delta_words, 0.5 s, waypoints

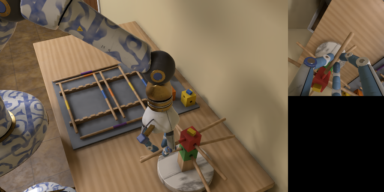R 48 625 460, 7 99 -12, -51 14 85, 15, tips 0 -14 148, 14 9 147, -13 9 147. Base. Camera 807, 0 68 73, 100 0 0

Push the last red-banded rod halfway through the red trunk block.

R right 16 away 10 tipaway 0 close 3t500503499i500499500m500499500 B500500500
